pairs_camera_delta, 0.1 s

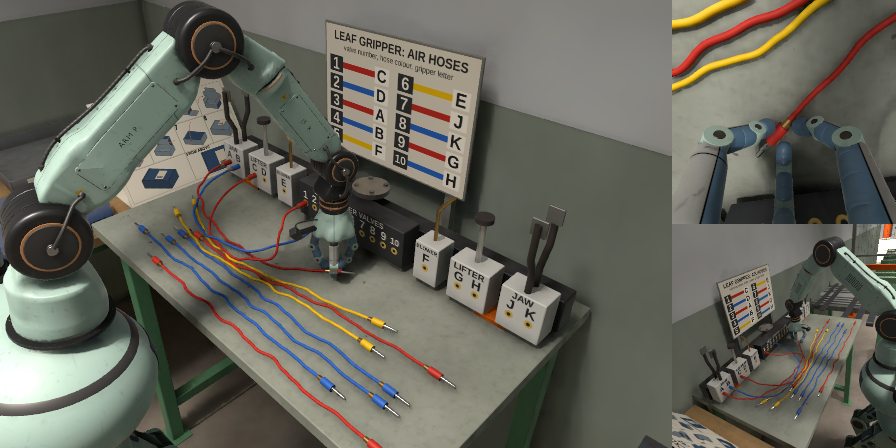R -6 93 1207, -1 85 53, -2 -53 85, 21, tips 0 -19 146, 16 9 145, -16 9 146. Base. Camera 752, 0 -84 -54

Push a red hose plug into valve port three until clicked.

position x=+0 y=+4 z=+3 rotation rx=-1.8 ry=+0.1 rz=-0.2 grip=-15 thumb thumb_x=+0 thumb_y=+5 thumb_z=-1 index index_x=-5 index_y=-2 index_z=-2 middle middle_x=+6 middle_y=-4 middle_z=-2 | base forward=+0 left=+0 turn_left=+0.0
